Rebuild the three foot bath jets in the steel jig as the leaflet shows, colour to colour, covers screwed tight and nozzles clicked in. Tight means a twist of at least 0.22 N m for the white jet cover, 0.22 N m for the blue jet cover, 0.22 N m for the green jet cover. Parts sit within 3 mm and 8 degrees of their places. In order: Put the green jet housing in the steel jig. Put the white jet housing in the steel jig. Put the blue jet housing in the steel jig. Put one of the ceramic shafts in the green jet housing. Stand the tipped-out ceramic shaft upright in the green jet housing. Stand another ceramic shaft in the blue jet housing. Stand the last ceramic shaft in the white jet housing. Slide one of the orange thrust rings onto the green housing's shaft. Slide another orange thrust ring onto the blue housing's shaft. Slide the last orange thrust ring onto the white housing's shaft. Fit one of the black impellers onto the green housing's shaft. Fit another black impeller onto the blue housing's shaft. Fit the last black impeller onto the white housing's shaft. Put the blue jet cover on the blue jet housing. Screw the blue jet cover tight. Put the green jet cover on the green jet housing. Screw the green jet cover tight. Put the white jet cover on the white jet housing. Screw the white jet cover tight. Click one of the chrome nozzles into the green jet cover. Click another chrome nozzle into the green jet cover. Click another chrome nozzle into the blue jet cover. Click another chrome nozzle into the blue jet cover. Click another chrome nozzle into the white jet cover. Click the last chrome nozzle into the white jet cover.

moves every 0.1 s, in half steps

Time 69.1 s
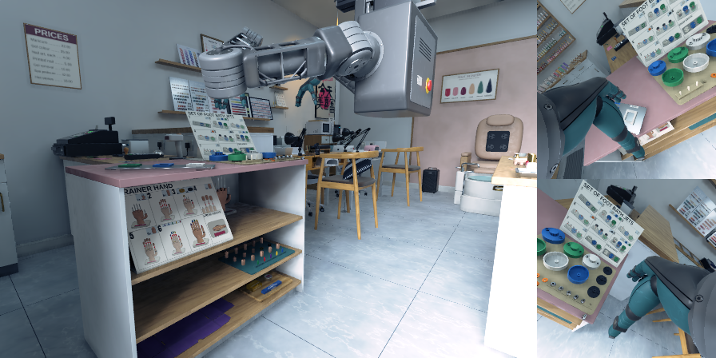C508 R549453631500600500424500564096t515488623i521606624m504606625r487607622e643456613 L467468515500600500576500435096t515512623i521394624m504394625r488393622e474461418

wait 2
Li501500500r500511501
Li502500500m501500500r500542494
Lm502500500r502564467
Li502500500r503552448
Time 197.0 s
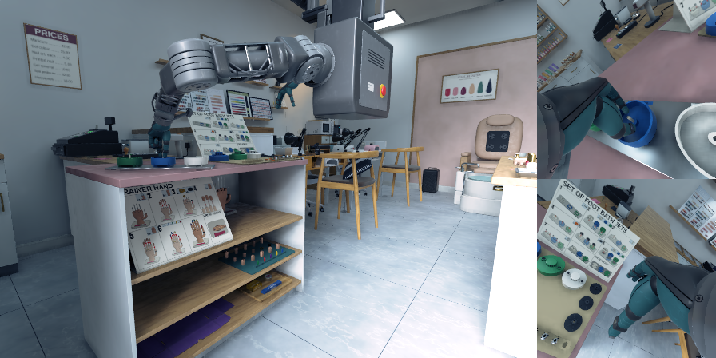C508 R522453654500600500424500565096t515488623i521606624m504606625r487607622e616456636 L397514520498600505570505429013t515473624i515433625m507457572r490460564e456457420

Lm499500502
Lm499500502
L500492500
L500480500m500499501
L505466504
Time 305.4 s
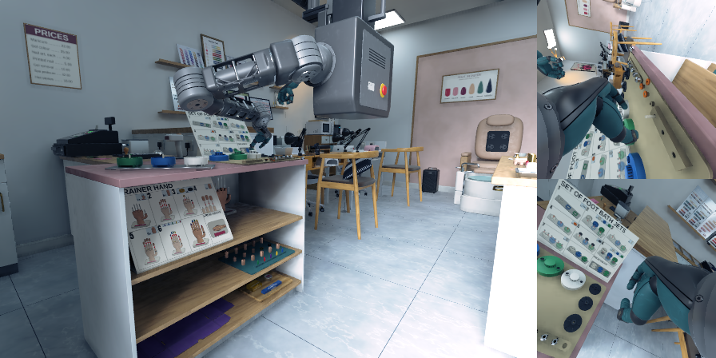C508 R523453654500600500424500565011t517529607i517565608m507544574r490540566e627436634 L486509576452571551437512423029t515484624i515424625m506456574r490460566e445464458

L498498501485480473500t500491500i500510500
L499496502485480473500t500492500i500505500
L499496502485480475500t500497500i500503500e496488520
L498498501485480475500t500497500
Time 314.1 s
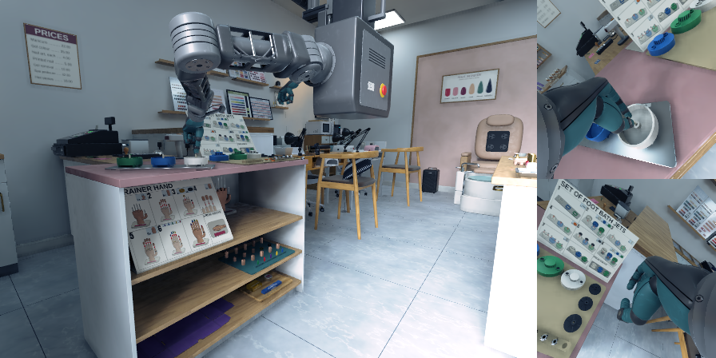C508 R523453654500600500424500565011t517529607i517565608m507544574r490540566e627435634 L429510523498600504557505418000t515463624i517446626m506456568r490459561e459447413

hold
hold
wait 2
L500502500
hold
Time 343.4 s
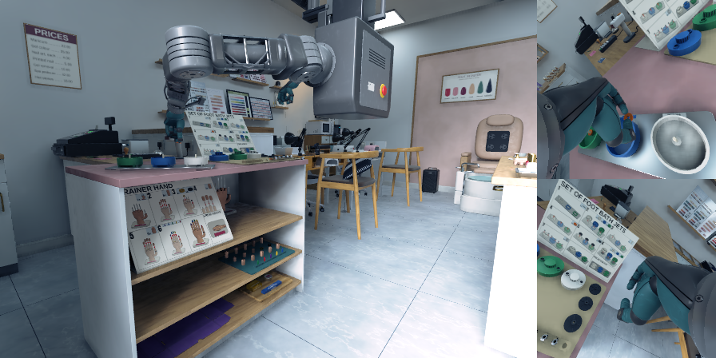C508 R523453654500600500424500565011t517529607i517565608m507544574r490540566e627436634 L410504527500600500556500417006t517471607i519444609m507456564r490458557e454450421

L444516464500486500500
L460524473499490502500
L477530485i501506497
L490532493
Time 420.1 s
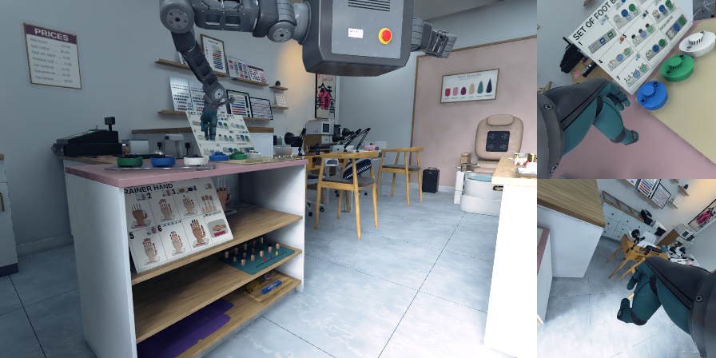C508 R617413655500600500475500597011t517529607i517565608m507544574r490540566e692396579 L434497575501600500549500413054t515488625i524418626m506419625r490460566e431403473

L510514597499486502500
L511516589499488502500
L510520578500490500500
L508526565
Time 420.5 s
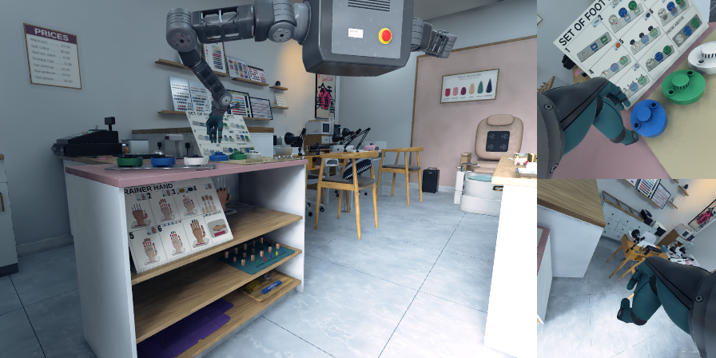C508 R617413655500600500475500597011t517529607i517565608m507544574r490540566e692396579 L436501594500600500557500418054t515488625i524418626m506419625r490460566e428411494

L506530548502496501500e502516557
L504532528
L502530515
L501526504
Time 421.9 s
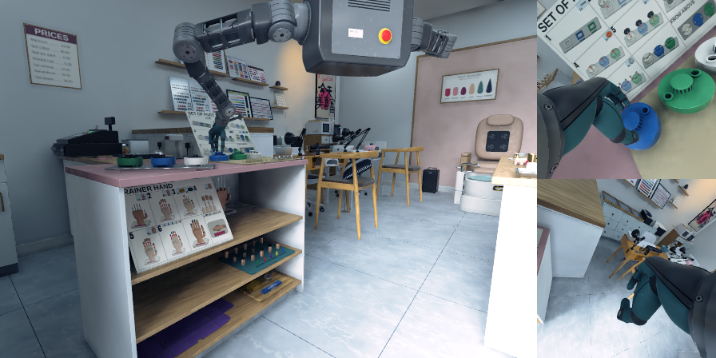C508 R617413655500600500475500597011t517529607i517565608m507544574r490540566e692396579 L437513600500600500564500423054t515488625i524418626m506419625r490460566e429417506

L500520500500498500500
L500514500
hold
hold
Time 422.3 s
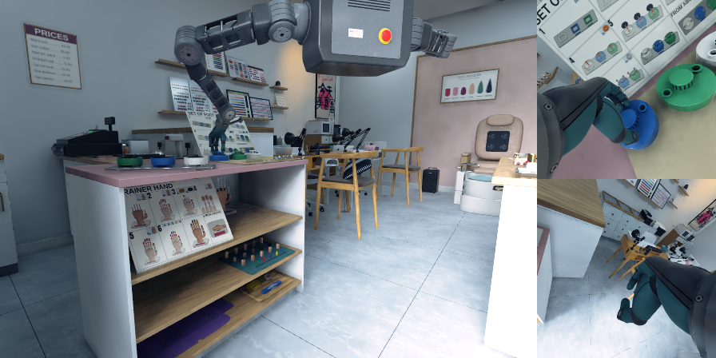C508 R617413655500600500475500597011t517529607i517565608m507544574r490540566e692396579 L437516600500600500565500424054t515488625i524418626m506419625r490460566e430418508

L500500500
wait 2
Lt500495500i500505500m500505500
hold
Lm500505500
Lt500496500i500506500m500505500
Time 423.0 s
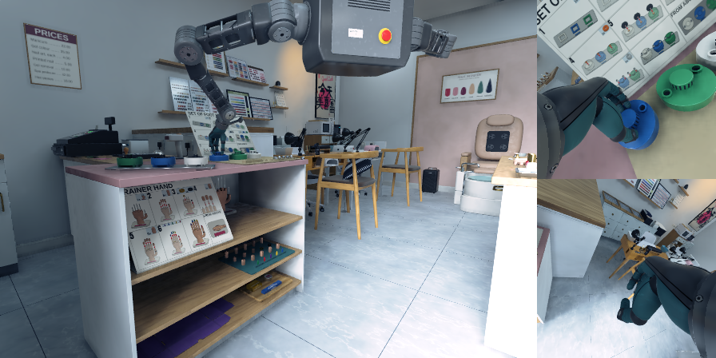C508 R617413655500600500475500597011t517529607i517565608m507544574r490540566e692396579 L437516600500600500564500424046t515484625i524423626m506423625r490460566e430418508

Lt500496500i500507500m500505500
Lt500496500i500507500m500505500
Lt500495500i500507500m500505500
Lt500495500i500507500m500505500
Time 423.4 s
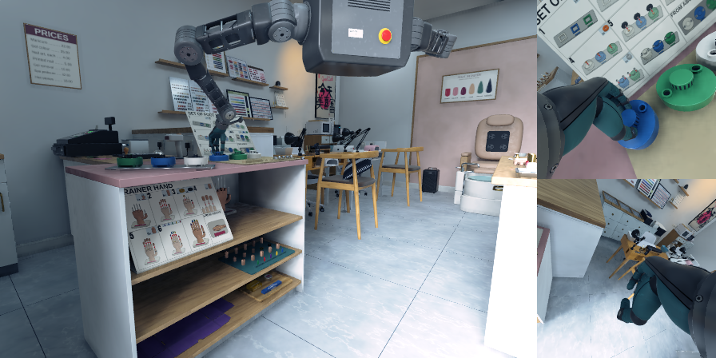C508 R617413655500600500475500597011t517529607i517565608m507544574r490540566e692396579 L437516600500600500564500424035t515480625i524431626m506430625r490460566e430418508

Lt500498500i500503499m500505500
Li500504499m500501500
Lt501485497i499509498m500505498r500500499
Lt502471491i498515496m500511495r500500497
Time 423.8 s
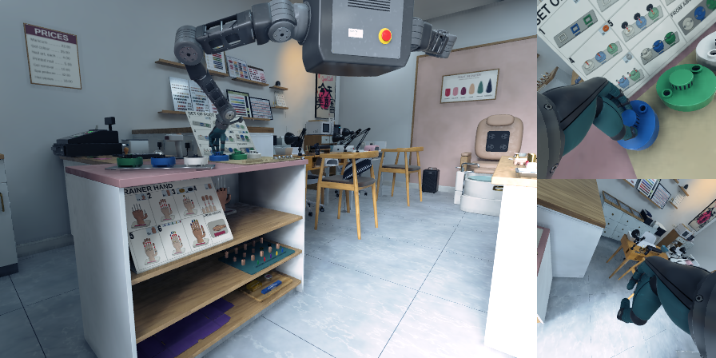C508 R617413655500600500475500597011t517529607i517565608m507544574r490540566e692396579 L437516600500600500564500424032t515479625i524433626m506432626r490460566e430418508

Lt504462486i497520494m499516493
Li497520493r500500497
Li497521493m499517493r500500497
Lm500517493
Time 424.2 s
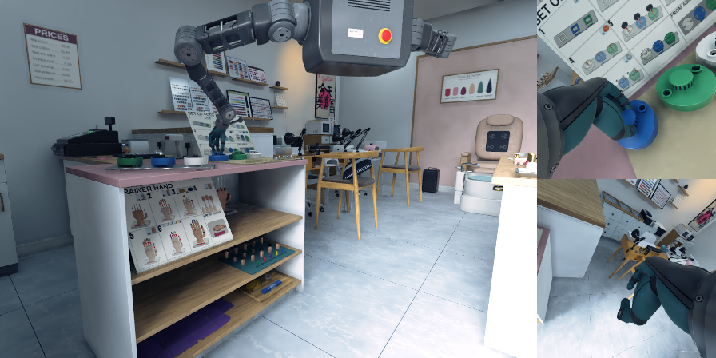C508 R617413655500600500475500597011t517529607i517565608m507544574r490540566e692396579 L437516600500600500564500424029t515477624i524433626m505433625r490459562e430418508

Lr500500497
hold
Lr500499497
L500492500
L500480500
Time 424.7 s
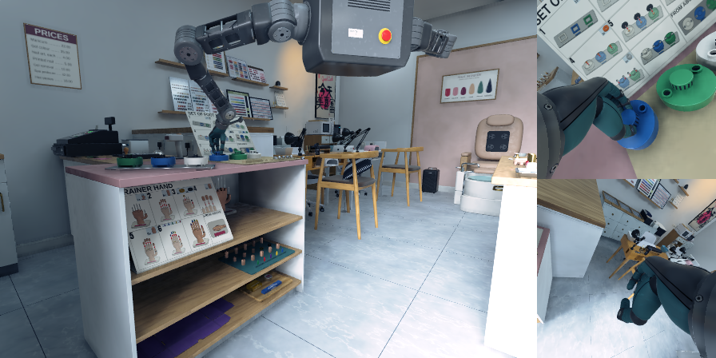C508 R617413655500600500475500597011t517529607i517565608m507544574r490540566e692396579 L437515600500600500564500424029t515477624i524433626m506433625r490459558e430418507

L498462499500496500500r500499498
L497446497500486500500
L499438489500476500500
L496436478500468500500
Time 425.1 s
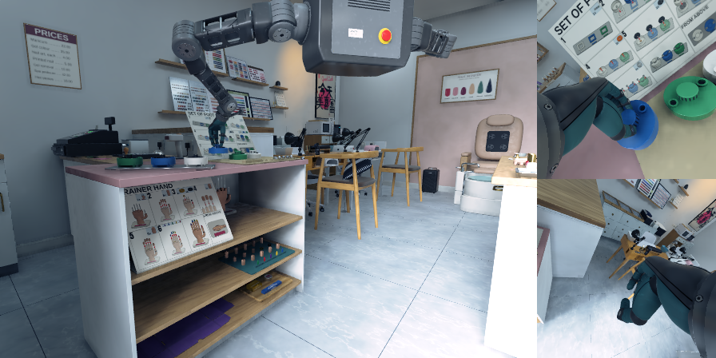C508 R617413655500600500475500597011t517529607i517565608m507544574r490540566e692396579 L437505599500600500572500430029t515477624i524433626m506433625r490458556e429415504

L491446466500464500500
L489464455500464500500
L486478450500464500500
L482488449498464499500
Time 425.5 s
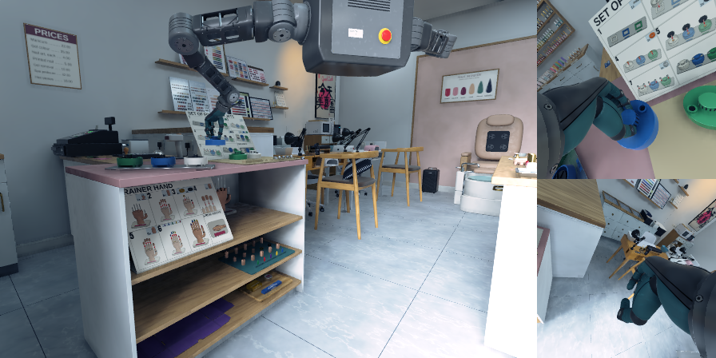C508 R617413655500600500475500597011t517529607i517565608m507544574r490540566e692396579 L434496589500600501588500452029t515477624i524433626m506433625r490458556e428412498

L481492451498464499500
L481492452500464500500
L480494454500464500500
L480496456498464499500
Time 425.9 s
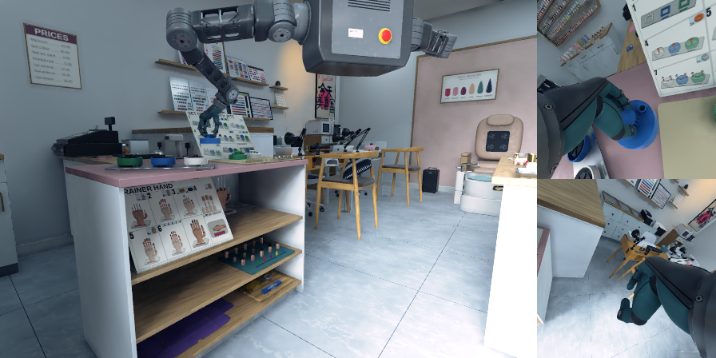C508 R617413655500600500475500597011t517529607i517565608m507544574r490540566e692396579 L430494579500600501598500478029t515477624i524433626m506433625r490458556e428410493

L481496459498464499500
L481494459499464502500
L481494459499464502500
L481496459500464500500
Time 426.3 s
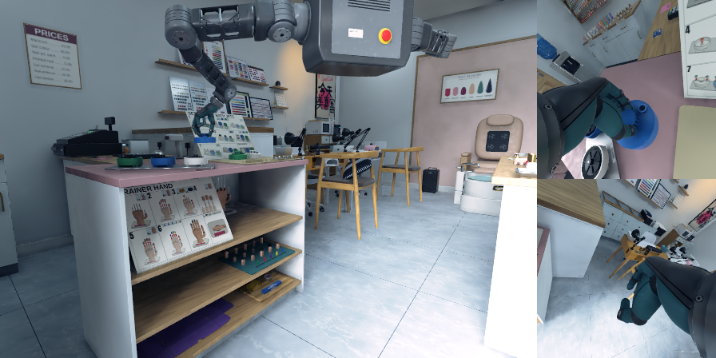C508 R617413655500600500475500597011t517529607i517565608m507544574r490540566e692396579 L426493570500600500600500506029t515477624i524433626m506433625r490458556e428409490

L479498458500464500500
L481498459498464499500
L481496461498462499500
L481496461500464500500
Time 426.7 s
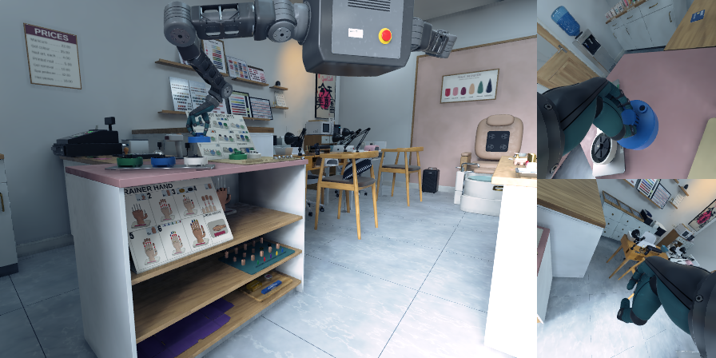C508 R617413655500600500475500597011t517529607i517565608m507544574r490540566e692396579 L421493561500600500594500533029t515477624i524433626m506433625r490458556e428408488

L481496461500464500500
L481496459500464500500
L479496458500464500500
L479496458500464500500
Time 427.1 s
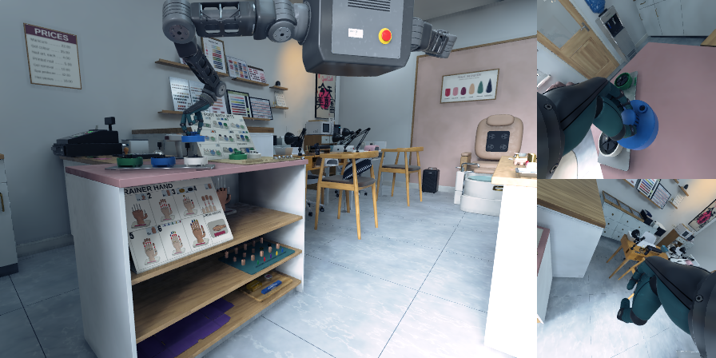C508 R617413655500600500475500597011t517529607i517565608m507544574r490540566e692396579 L418492553500600500584500555029t515477624i524433626m506433625r490458556e429407484

L479496458500464500500
L478496456498464499500t505464486i496522492r500499500
L478498456498464499500
L478498454500464500500
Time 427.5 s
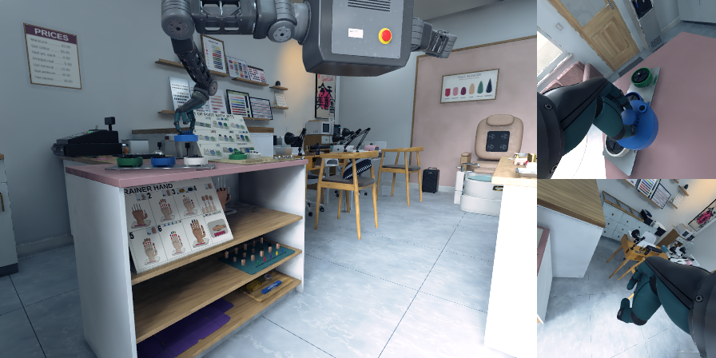C508 R617413655500600500475500597011t517529607i517565608m507544574r490540566e692396579 L412491542500600500563500578029t515477624i523433626m505433625r490457556e429405481

L477496451500464500500
L474496448500464500500
Re502500501 L472498446500464500500e506496473
L472502441500464500500
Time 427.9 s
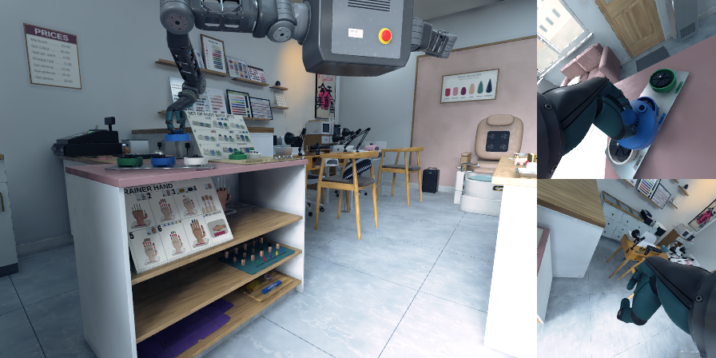C508 R617413655500600500475500597011t517529607i517565608m507544574r490540566e692396579 L407491531500600500539500592029t515477624i523433626m505433625r490457556e430403475

L472506441500466500500
L472512441498472499500
L476516453500480500500
L483522466500488500500
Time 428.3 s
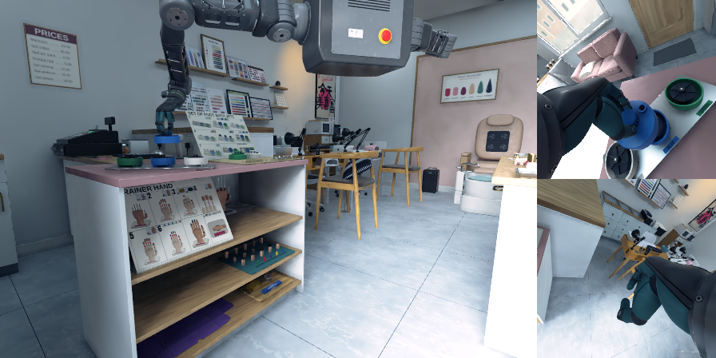C508 R617413655500600500475500597011t517529607i517565608m507544574r490540566e692396579 L401493520500600500520500598029t515477624i523433626m505433625r490457556e432402471

L489524480500494500500
L496522493
L499514498
hold
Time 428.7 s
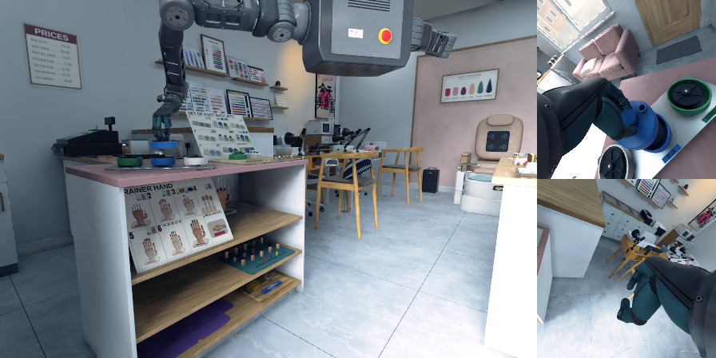C508 R617413655500600500475500597011t517529607i517565608m507544574r490540566e692396579 L400498516500600500516500599029t515477624i523433626m505433625r490457556e432402471

hold
hold
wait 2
L493508508
L489518516500502500500
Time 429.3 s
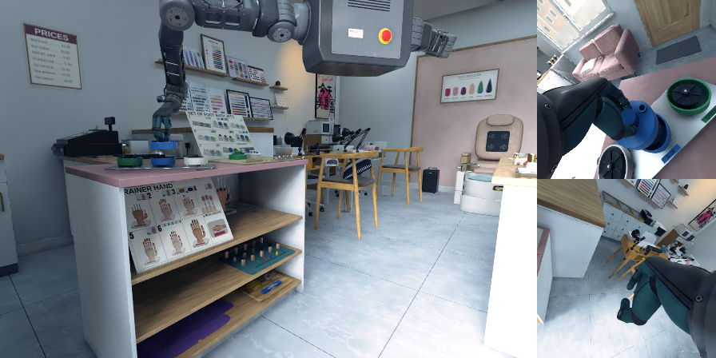C508 R617413655500600500475500597011t517529607i517565608m507544574r490540566e692396579 L399498517500600500516500599029t515477624i523433626m505433625r490457556e431402472

L488526517
L490530514500502500500t503464486
L492528506
L498522501
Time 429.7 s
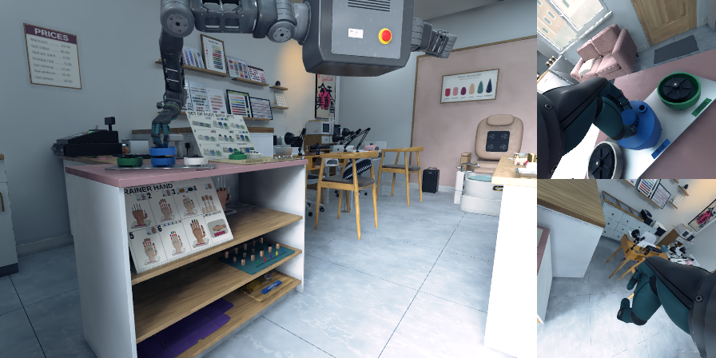C508 R617413655500600500475500597011t517529607i517565608m507544574r490540566e692396579 L397505520500600500517500599029t515477624i523433626m505433625r490457556e430405478

L500514500
L500510500
L498508499
L500508500
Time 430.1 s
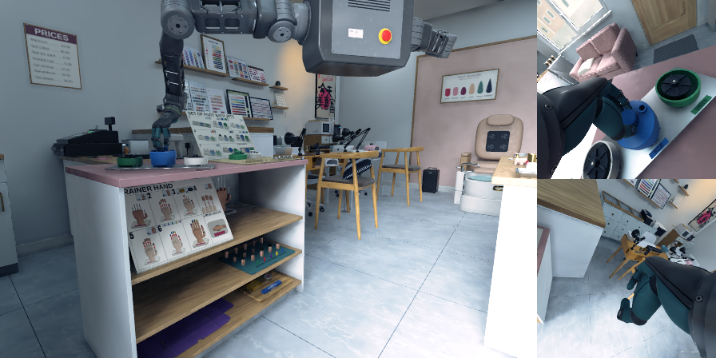C508 R617413655500600500475500597011t517529607i517565608m507544574r490540566e692396579 L397507520500600500517500599029t515477624i523433626m505433625r490457556e430406479

hold
L500502500
hold
hold
L500502500500516500500
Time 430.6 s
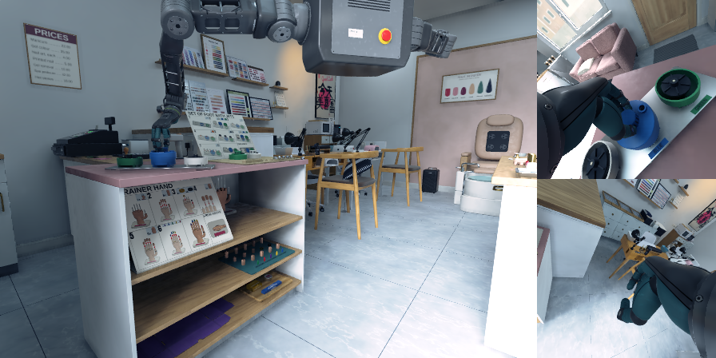C508 R617413655500600500475500597011t517529607i517565608m507544574r490540566e692396579 L397508520500600500518500598029t515477624i523433626m505433625r490457556e430406479

L500502500500532500500
L502502501500550500500
L500502500500566500500
L500502500500584500500
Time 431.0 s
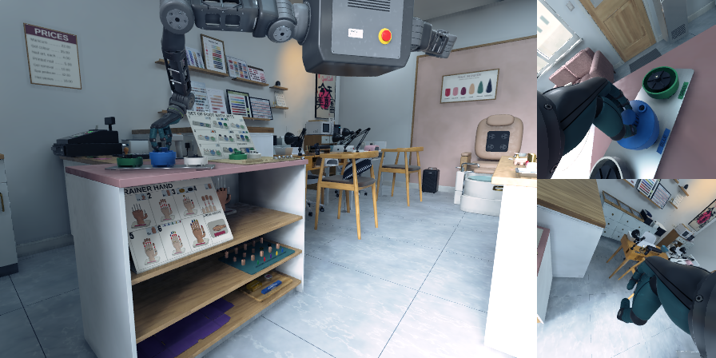C508 R617413655500600500475500597011t517529607i517565608m507544574r490540566e692396579 L397508520500600500557500582029t515477624i523433626m505433625r490457556e431404475

L500502500500598500500e517478444
L500502500500604500500
L500502500500604500500
L500502500500604500500
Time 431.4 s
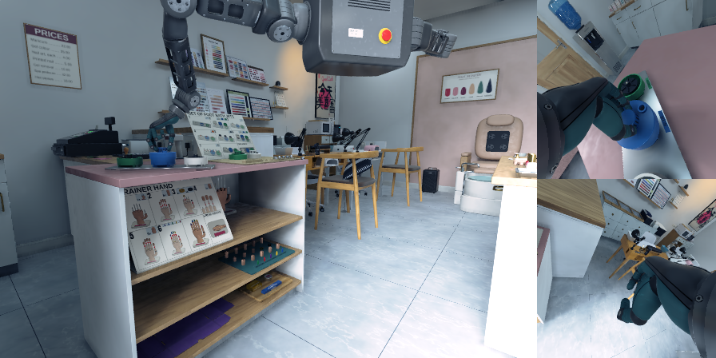C508 R617413655500600500475500597011t517529607i517565608m507544574r490540566e692396579 L397508520500600500598500520029t515477624i523434626m505434625r490457556e435397463

L501502498500604500500
L501502498500604500500
L501502498500606500500
L501502498499606502500
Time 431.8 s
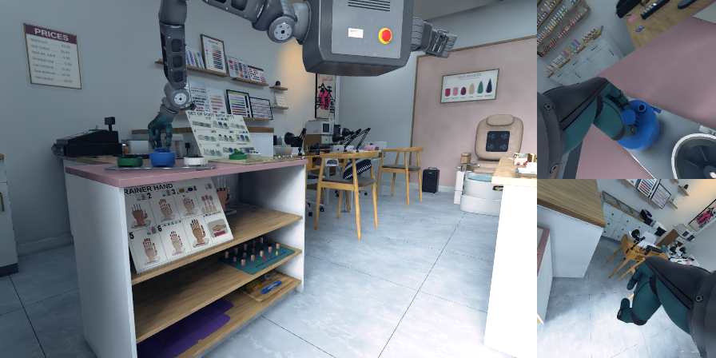C508 R617413655500600500475500597011t517529607i517565608m507544574r490540566e692396579 L397508520500600500583500444029t516477624i523434626m505434625r490457556e440390456

L501502498499604502500
L499502496498604499500t502464487m501515494
L499502496498602499500
L499502496498590499500
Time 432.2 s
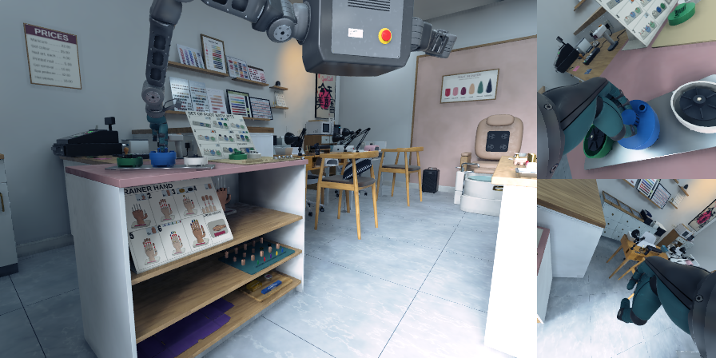C508 R617413655500600500475500597011t517529607i517565608m507544574r490540566e692396579 L397508520500600500522500402029t516477625i523433626m507433625r490457556e441391454

L499502496500574500500
L499502496500556500500
L499502496498540499500
L499502496498522499500
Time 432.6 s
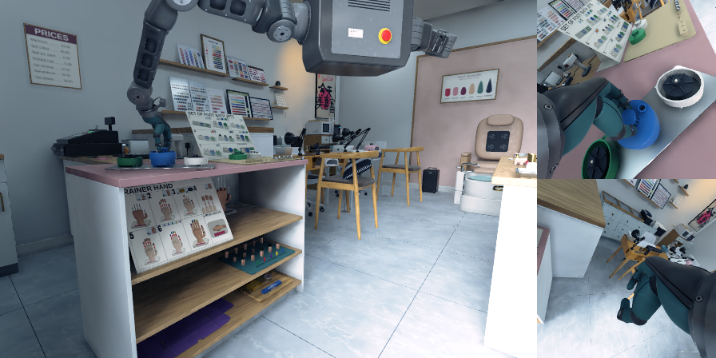C508 R617413655500600500475500597011t517529607i517565608m507544574r490540566e692396579 L398508520500600500484500401029t515477625i523433626m507433625r490457556e438396458

hold
hold
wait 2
Lt500481495i499511497m500508497
Lt499500500i500501500m500501500
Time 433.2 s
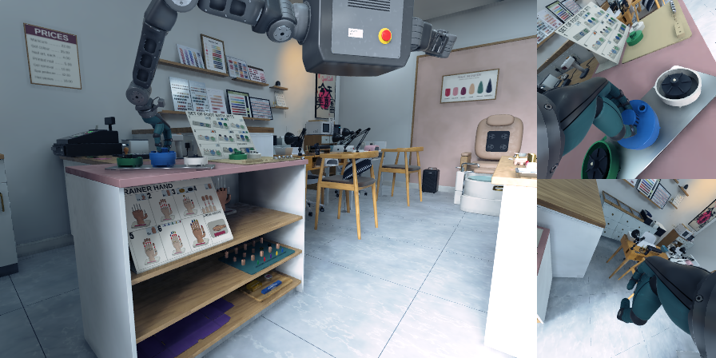C508 R617413655500600500475500597011t517529607i517565608m507544574r490540566e692396579 L398508520500600501483501401029t515477625i524433626m507433625r490457556e438396458

Lt500502500i500498500m500498500
Lt500504500i499496500m500496500
L499502498t500508499i499490499m500490499r500501502
Lt500508500i499488499m500488500r500502506
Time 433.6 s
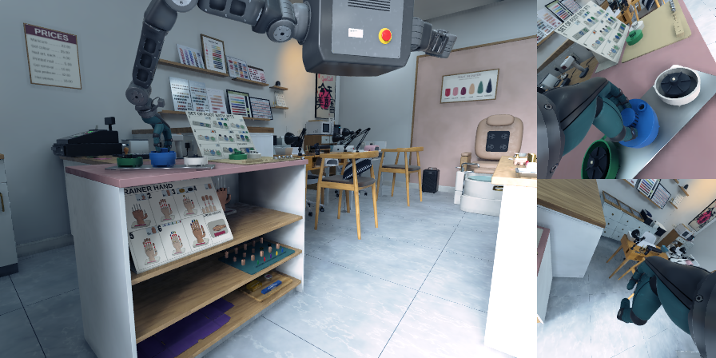C508 R617413655500600500475500597011t517529607i517565608m507544574r490540566e692396579 L397508519500600500483500401043t515483624i523426626m507425625r490457557e438396458

Lt500505500i500490499m500489500r500503507
Lt500501500i500497500m500497500r500502506
L499498502t500499500i501502500m500502500r500501504
L501492504t500498500r500500503
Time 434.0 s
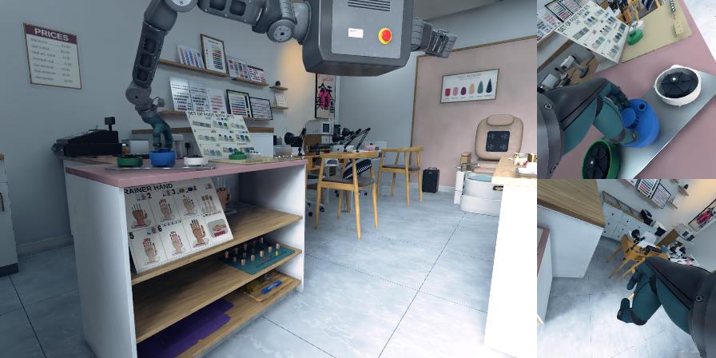C508 R617413655500600500475500597011t517529607i517565608m507544574r490540566e692396579 L397508520500600500483500401051t515486624i524421625m507420625r490460564e438396458

L501490504500494500500
L499492502500480500500
L500496500500462500500
L500496500500446500500
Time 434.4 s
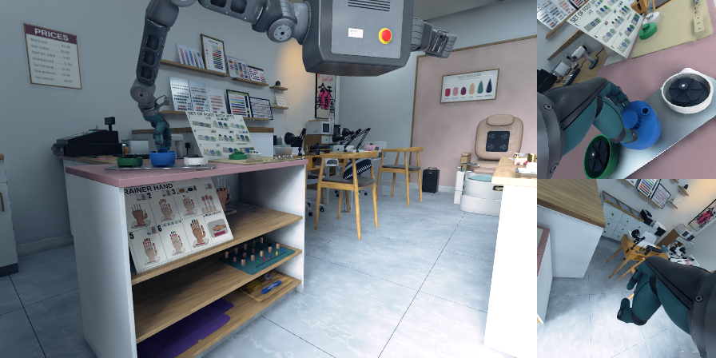C508 R617413655500600500475500597011t517529607i517565608m507544574r490540566e692396579 L397506520500600500504500400048t515485624i524422625m507421625r490460566e439393456

L500496500502428501500
L500498500502412501500
L500500500500404500500
L498500499500402500500
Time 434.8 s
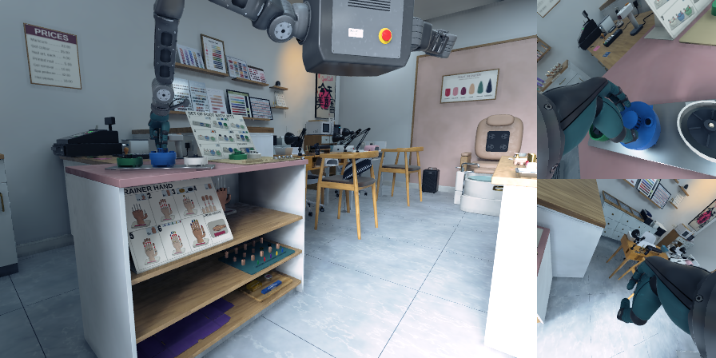C508 R617413655500600500475500597011t517529607i517565608m507544574r490540566e692396579 L397506520501600500565500424048t515485624i524422625m507421625r490460566e441387455

L498500499501402502500
L498500499499400502500
L500500500500400500500
L500500500500402500500
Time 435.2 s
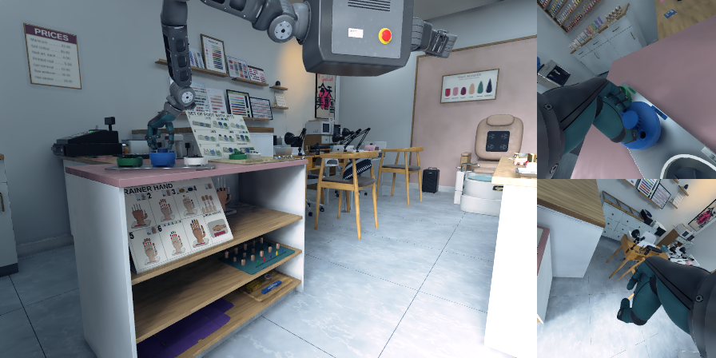C508 R617413655500600500475500597011t517529607i517565608m507544574r490540566e692396579 L397506520500600501599500490048t515485624i524422625m507421625r490460566e439389458

L500500500500402500500
L499500502499400502500
L501500502499400502500
L501500504500400500500
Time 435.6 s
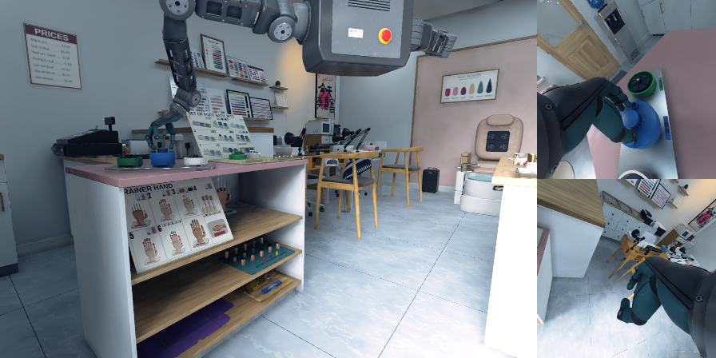C508 R617413655500600500475500597011t517529607i517565608m507544574r490540566e692396579 L397506519500600501580500561048t515485624i524422625m507421625r490460566e434397467

L499502502501400498500
L499502502500400500500
L499502504498408499500
L499504504500422500500
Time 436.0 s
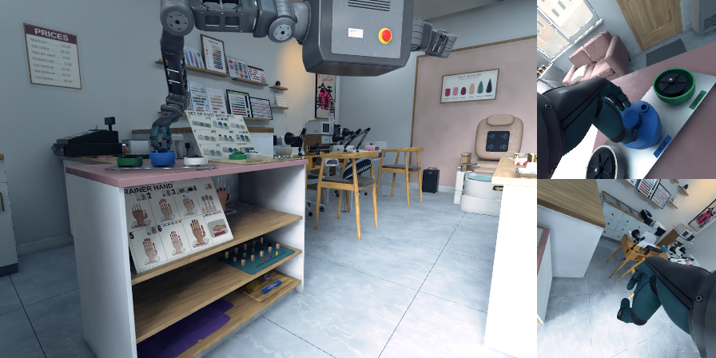C508 R617413655500600500475500597011t517529607i517565608m507544574r490540566e692396579 L397506519500600500520500598048t515485624i524422625m507421625r490460566e430404477

L499506502500438500500
L500506500500454500500
L499506502500472500500
hold
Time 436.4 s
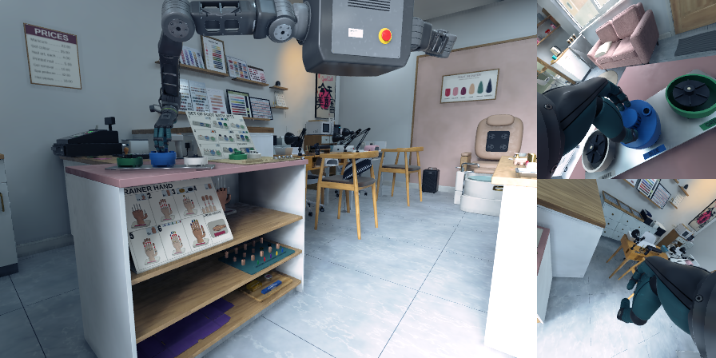C508 R617413655500600500475500597011t517529607i517565608m507544574r490540566e692396579 L397508519500600500490500600048t515485624i524422625m507421625r490460566e429407482

hold
L500500500
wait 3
L498502499
hold
hold
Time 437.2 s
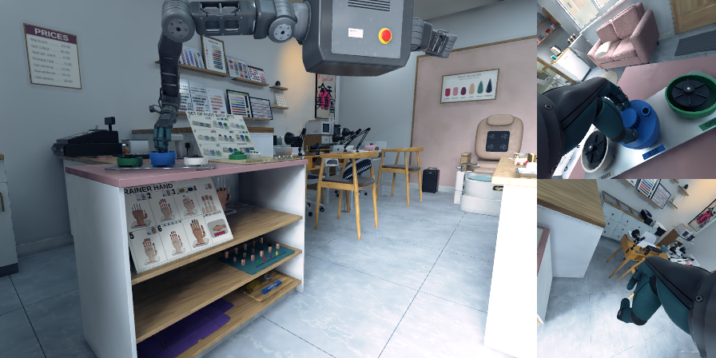C508 R617413655500600500475500597011t517529607i517565608m507544574r490540566e692396579 L397508519500600500491500600048t515485624i524422625m507421625r490460566e429407482

hold
Lt500496500i500505500m500505500
hold
Lt500496500i500505500m500505500
Lt500496500i500505500m500505500
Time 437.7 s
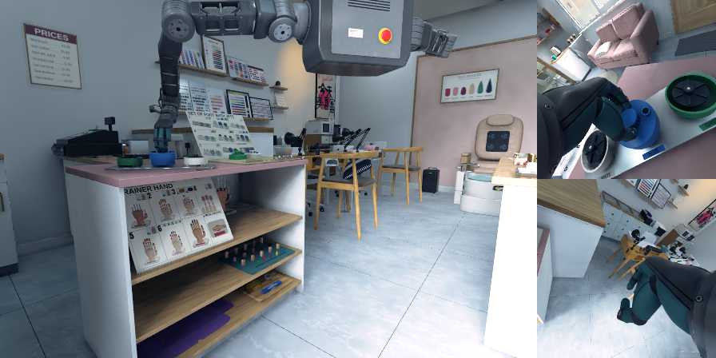C508 R617413655500600500475500597011t517529607i517565608m507544574r490540566e692396579 L397508519500600500491500600039t515481624i524427625m507427625r490460566e429407482

Lt500496500i500505500m500505500
Lt500496500i500505500m500505500
Lt500501500i500505500m500505500
Lt500501500i499500500m500505500
Lt500493499i499503499m499502499
